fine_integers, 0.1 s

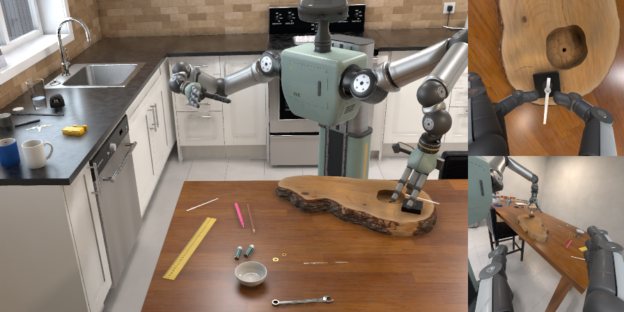R 427 -225 239, 1 100 -7, 96 1 28, 126, tips 0 -75 145, 23 74 147, 0 74 147, -23 74 147. L 299 568 102, 4 -17 -98, -98 -20 -1, 21, tips 0 20 129, 23 -101 131, 0 -18 131, -23 -101 131. Camera 1540 1221 863, -58 -69 -43, -75 66 -4
42654,-22545,23896,-11173,-14692,-13819,12610,0,-7533,14508,2303,7363,14674,0,7364,14674,-2303,7364,14674,29948,56790,10235,23426,-19214,2171,2063,0,2008,12866,2303,-10087,13081,0,-1824,13066,-2303,-10073,13092

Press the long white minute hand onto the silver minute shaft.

42613,-22593,23895,-11167,-14688,-13825,12610,0,-7528,14510,2303,7361,14675,0,7361,14675,-2303,7361,14675,31004,55443,13751,23838,-19646,2316,2097,0,1994,12873,2303,-10331,12841,0,-1837,13058,-2303,-10334,12838
